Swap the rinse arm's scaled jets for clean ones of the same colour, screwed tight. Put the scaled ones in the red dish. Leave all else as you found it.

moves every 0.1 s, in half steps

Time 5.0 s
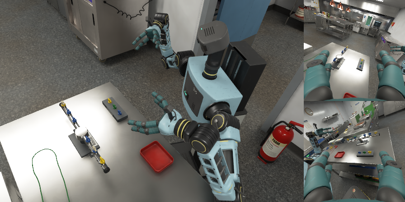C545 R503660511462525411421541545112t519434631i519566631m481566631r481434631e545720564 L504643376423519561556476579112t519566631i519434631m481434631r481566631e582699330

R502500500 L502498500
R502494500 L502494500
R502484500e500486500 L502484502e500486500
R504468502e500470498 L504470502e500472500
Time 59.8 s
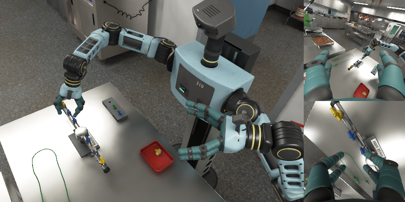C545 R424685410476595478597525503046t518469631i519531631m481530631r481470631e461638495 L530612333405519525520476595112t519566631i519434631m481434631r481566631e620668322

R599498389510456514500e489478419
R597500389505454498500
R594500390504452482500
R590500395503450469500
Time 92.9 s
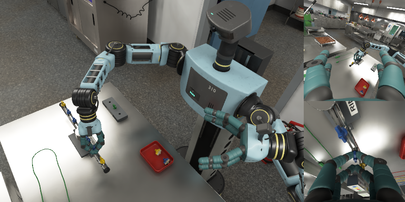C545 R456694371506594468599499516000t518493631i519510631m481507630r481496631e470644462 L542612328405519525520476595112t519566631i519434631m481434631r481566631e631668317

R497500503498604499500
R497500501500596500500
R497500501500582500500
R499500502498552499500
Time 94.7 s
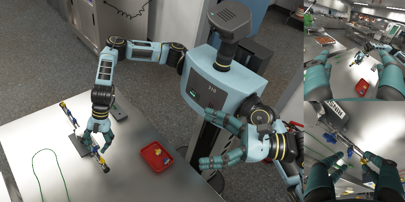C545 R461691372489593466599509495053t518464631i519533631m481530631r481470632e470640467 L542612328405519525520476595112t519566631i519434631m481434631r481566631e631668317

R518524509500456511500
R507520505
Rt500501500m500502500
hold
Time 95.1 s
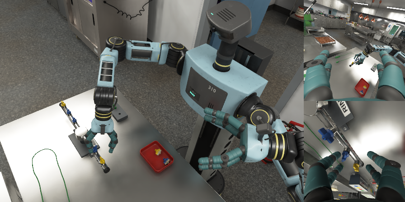C545 R463694372492593464598514514060t518461631i519537631m481537631r481463631e470642469 L541612328405519525520476595112t519566631i519434631m481434631r481566631e631668317

hold
R511498510501496498500
R522498517499492497500
R526498516498490499500
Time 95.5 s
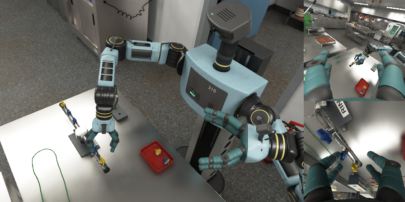C545 R465694374493593464598513516059t518462631i519537631m481538631r481462631e470642470 L542613328405519525520476595112t519566631i519434631m481434631r481566631e631668317

R526500510500488500500
R525500501500488500500
R524500492500488500500t501503500
R519500484500490500500
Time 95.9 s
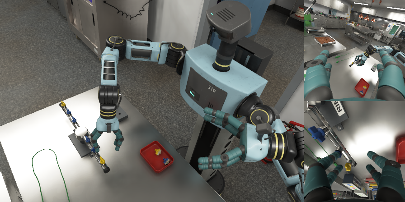C545 R468694374495593463597514522062t518459631i519537631m481538631r481462631e470643471 L541612328405519525520476595112t519566631i519434631m481434631r481566631e631668317

R513498477500490500500t500504500
R504500472500488500500t499504500
R495500473500488500500t499502500
R487500478500488500500t499500500
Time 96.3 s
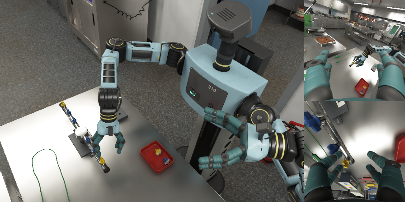C545 R470694370498593464595514529056t519465631i519537631m481538631r481462631e470643466 L542612328405519525520476595112t519566631i519434631m481434631r481566631e631668317

R481500487498488499500t499498500
R478500496498488499500t499496500
R475500505498488499500t499495500
R474500514500490500500t500494500
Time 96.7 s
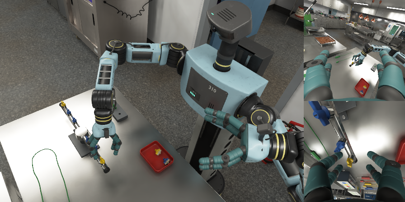C545 R467694368501593463592513537056t518465631i519537631m481538631r481462631e470644465 L542612328405519525520476595112t519566631i519434631m481434631r481566631e632668317

R477500521500490500500e499496515
R483500530500490500500t501495500
R489500534500490500500
R499500538500490500500
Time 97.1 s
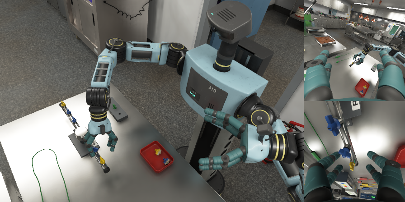C545 R463694372504593463589513543062t518459631i519537631m481538631r481462631e470644469 L542613328405519525520476595112t519566631i519434631m481434631r481566631e631668317

R506500536500490500500
R514498531500490500500t500502500
R519498524500490500500t500503500
R524498515500488500500t500504501
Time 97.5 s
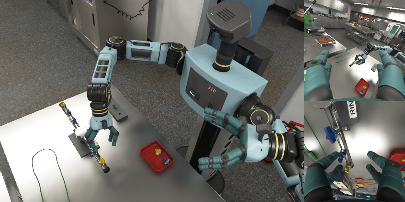C545 R465694377506593464586514549064t518458631i519537631m481538631r481462631e470644474 L541612328405519525520476595112t519566631i519434631m481434631r481566631e631668317

R524500509500488500500t500505501
R524500498500488500500t500506500
R522500491500490500500t500506500
R520500482500490500500t500506500
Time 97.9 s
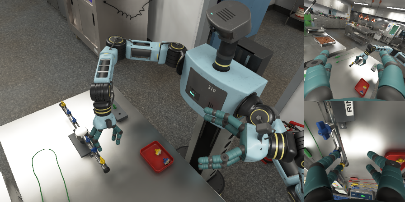C545 R468695378508593464583514554061t519460631i519537631m481538631r481462631e470644474 L541612328405519525520476595112t519566631i519434631m481434631r481566631e631668317

R515500476500488500500t500506500
R503498474500488500500
R495498475500488500500t499500500
R486500480500488500500t499497500
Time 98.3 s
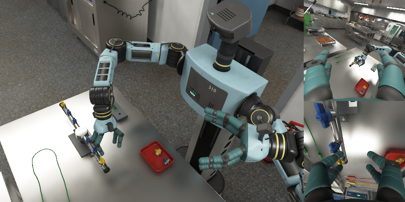C545 R470694373511593465579513560053t519468631i519537631m481538631r481462631e470645469 L542612328405519525520476595112t519566631i519434631m481434631r481566631e632668317

R481500489498490499500t499495500
R476500495498490499500t500494500
R473500505500490500500t500493500
R474502514500488500500t500493500
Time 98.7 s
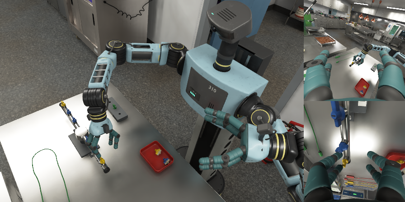C545 R466694372514593466574513566056t518465631i519537631m481538631r481462631e470645466 L542612328405519525520476595112t519566631i519434631m481434631r481566631e632668317

R475502523500488500500t500494500
R481500529500490500500
R487498536500490500500
R496498535499490502500
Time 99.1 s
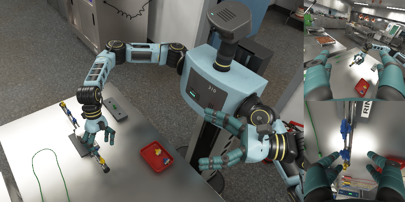C545 R462695376516593467569513571063t518458631i519537631m481538631r481462631e470646469 L542613328405519525520476595112t519566631i519434631m481434631r481566631e631668317

R502500535499490502500t501502500
R510500529500490500500t501503500
R517500523500490500500t501504500
R522498515500490500500t500505500
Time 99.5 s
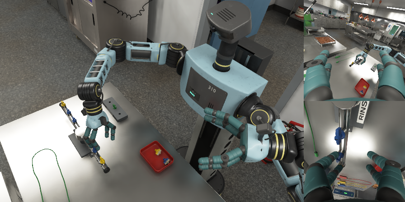C545 R463695380517593468565514575064t519457631i519537631m481538631r481462631e469647474 L541612328405519525520476595112t519566631i519434631m481434631r481566631e631668317

R525498507500490500500t500506500
R525498496501488498500t500506500
R523500489501488498500t500506500
R520500482501488498500t499506500
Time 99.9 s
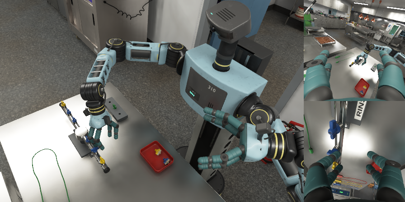C545 R467695381520593469559514579058t520463631i519537631m481538631r481462631e469647473 L541612328405519525520476595112t519566631i519434631m481434631r481566631e631668317

R515500478500488500500
R505500474500488500500t499500500
R496500475500488500500t499497500
R488500481498490499500t499496500
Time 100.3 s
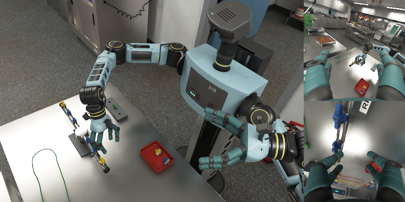C545 R468695377522593471553513584053t519468631i519537631m481538631r481462631e470647468 L542612328405519525520476595112t519566631i519434631m481434631r481566631e631668317

R481500489497490501500t499494501
R474500497499490502500t500493501
R471500504500488500500
R472500513500488500500t501494500
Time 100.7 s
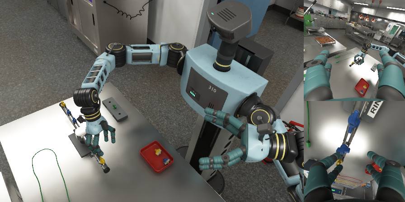C545 R464695375524593472547514587058t518463632i519537631m481538631r481462631e470647465 L542612328405519525520476595112t519566631i519434631m481434631r481566631e632668317

R473498520500490500500
R483484517
R491472512
R500474506t500501500
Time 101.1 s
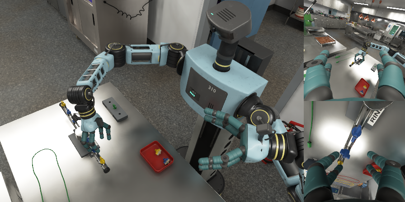C545 R461694377526593474543513589063t518458631i519537631m481538631r481462631e470647465 L541613328405519525520476595112t519566631i519434631m481434631r481566631e631668317

Rt500503500
hold
hold
Rt500501500
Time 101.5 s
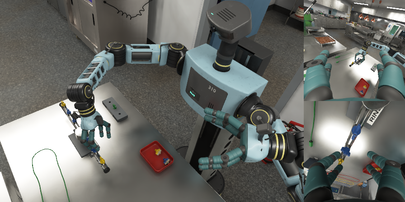C545 R461691377526593474543513589060t518461631i519537631m481538631r481462631e470646465 L541612328405519525520476595112t519566631i519434631m481434631r481566631e631668317

R500498500502496501500t500505500i500495500m500495500r500505500
R500498489508478501500
R498498476516460502500t500505500i500495500m500495500r500505500
R498506470521448501500t500505500i500495500m500495500r500505500
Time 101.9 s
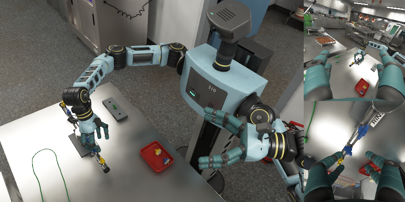C545 R460691375529594484528507596050t518466631i519533631m481533631r481467631e471646458 L541612328405519525520476595112t519566631i519434631m481434631r481566631e631668317

R498512470519450501500t500505500i500495500m500495500r500505500
R501514481513468500500t500505500i500495500m500495500r500505500
R502514494t500505500i500495500m500495500r500505500
R500510504502496501500t500506500i500495500m500495500r500505500
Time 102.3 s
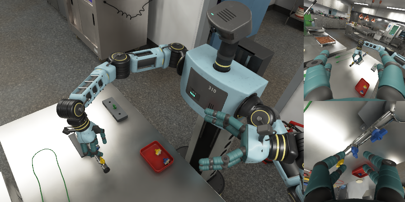C545 R460694372531595497510500599039t518473631i519527631m481528631r481472631e476645443 L542613327405519525520476595112t519566631i519434631m481434631r481566631e631668317

Rt500506500i500495500m500495500r500506500
R501502503t500506500i500495500m500495500
Rt500506500i500495500m500495500r500506500
Rt500506500i500495500m500495500r500506500
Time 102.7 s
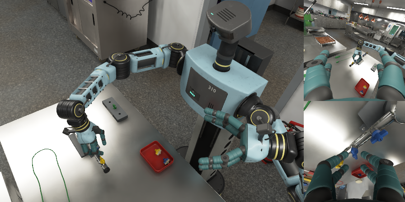C545 R460695372531595497509500600025t518480631i519522631m481522631r481479631e476646443 L542613328405519525520476595112t519566631i519434631m481434631r481566631e631668317

Rt500506500i500495500m500495500r500506500
Rt500506500i500495500m500495500r500506500
Rt500506500i500495500m500495500r500506500
Rt500506500i500495500m500495500r500506500
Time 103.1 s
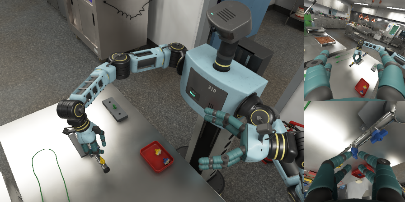C545 R460694372531595497509500600014t518487631i519517631m481517631r481485631e476646443 L542612328405519525520476595112t519566631i519434631m481434631r481566631e631668317

Rt500506500i500495500m500495500r500506500
Rt500501500i500495500m500495500r500506500
Ri500495500m500495500r500506500
Ri500500499m500495500r500506500
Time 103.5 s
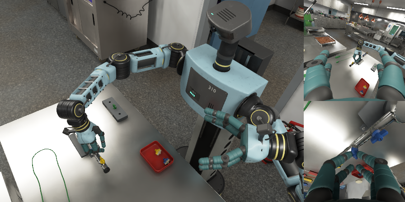C545 R460694372531595497510500600008t518489632i519512632m481511631r481492631e476646443 L542612328405519525520476595112t519566631i519434631m481434631r481566631e631668317

Ri500500499m500495500
Rt500501499m500495500
R501500503500504500500t500508497i500489496m500491496r500510495
R500500500500530500500t500521489i500470484m500472482r500529481
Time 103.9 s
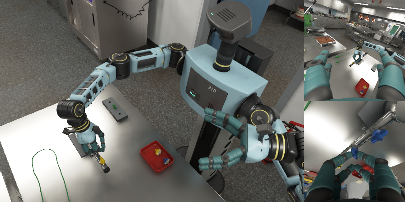C545 R460695371531595497512500599006t518490631i519512631m481507631r481495631e476646443 L542613328405519525520476595112t519566631i519434631m481434631r481566631e631668317

R499498497500560500500t500531479i500457466m500460464r500541462
R497498497498580499500t500533476i500454459m500457458r500543456
R495498496497586501500e481492551
R495498496498586499500m500458459
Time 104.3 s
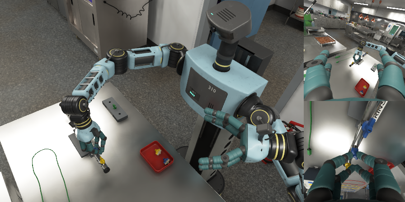C545 R460695370526595484551500586003t518492630i519511631m481506630r481497630e473646450 L542612328405519525520476595112t519566631i519434631m481434631r481566631e631668317

R495498496500586500500
R492498497500586500500
R492498497500586500500
R492498499498586499500
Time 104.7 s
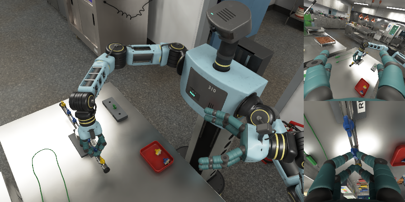C545 R458695369514595473588500547003t518492630i519511631m481506630r481497630e471644458 L542612328405519525520476595112t519566631i519434631m481434631r481566631e631668317

R492496499498584499500
R493498502500578500500
R493498502500568500500
R495496502500556500500
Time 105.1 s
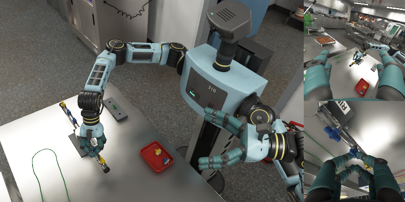C545 R456695368498595469600500495003t516492630i519510630m481506630r481497630e471641461 L541612328405519525520476595112t519566631i519434631m481434631r481566631e631668317

R496496500500544500500
R497496501500528500500
hold
Rt504532477i499455460
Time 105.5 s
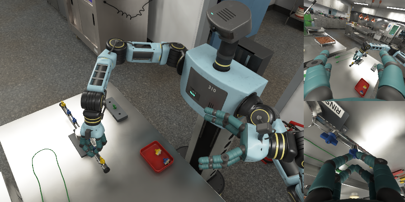C545 R456695369494595470598500480003t515491630i519510630m481506630r481497630e471640461 L542612328405519525520476595112t519566631i519434631m481434631r481566631e631668317

hold
Ri499455459
Rt503526484i499463472m500465472r500536470
Rt501509496i499485493m500486493r500514492
R498494499t500499500i500501500m500501500r500499500
R498488499t500497500i500503500m500503500r500497500
R500478500t501495500i500505500m500505500r500495500
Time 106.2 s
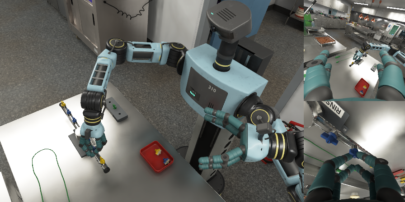C545 R455694369494595470598500479009t515489631i519513631m481508631r481494631e471640461 L542612328405519525520476595112t519566631i519434631m481434631r481566631e631668317

R507460505499498504500t502483500i500517500m500517500r500481500
R514442514500492506500t503472499i500531498m500528500r500469500
R532426533504480512500t502479500i500523500m500525500
R550418550508468520500i500511500
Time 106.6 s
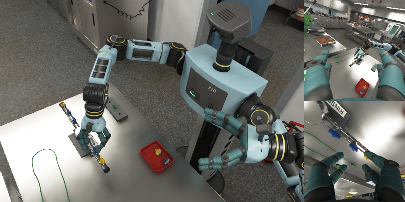C545 R457687370492595470598503482050t517468631i519534631m481527631r481473632e471636464 L541613327405519525520476595112t519566631i519434631m481434631r481566631e631668317

R559416565510460525500t501497500i500501500e506454551
R564420569510458525500e509456550
R561428565511460521500e509464544
R555438559512464519500e510470536
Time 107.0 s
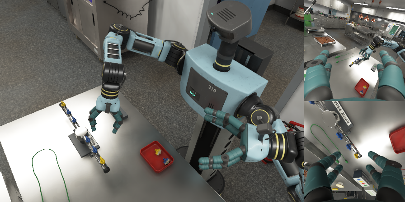C545 R469670382483594472598520509061t518462631i519539631m481537631r481462631e473628473 L542612328405519525520476595112t519566631i519434631m481434631r481566631e631668317

R544450548511470517500
R535460538510476512500
R523476525508484507500
hold
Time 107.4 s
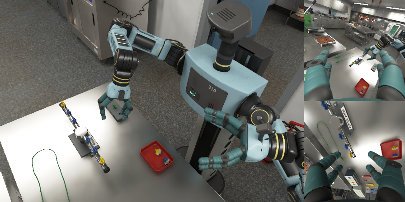C545 R475662389479594474593528526061t518462631i519539631m481538631r481462631e474624478 L542612328405519525520476595112t519566631i519434631m481434631r481566631e631668317

hold
hold
hold
hold
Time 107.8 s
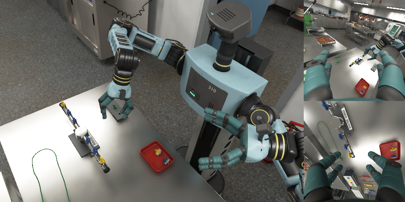C545 R475662389479594475592528527061t518462631i519539631m481538631r481462631e474624478 L541612328405519525520476595112t519566631i519434631m481434631r481566631e631668317

hold
hold
hold
hold
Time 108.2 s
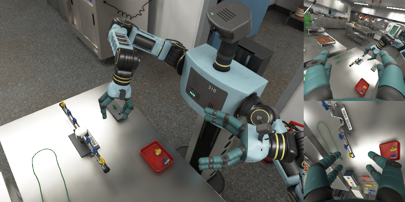C545 R475662389479595475592527527061t518462631i519539631m481538631r481462631e474624478 L542612328405519525520476595112t519566631i519434631m481434631r481566631e631668317

hold
hold
hold
hold
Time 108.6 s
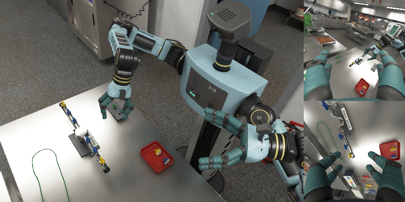C545 R475662389479595475592527527061t518462631i519539631m481538631r481462631e474624478 L542612328405519525520476595112t519566631i519434631m481434631r481566631e631668317

done
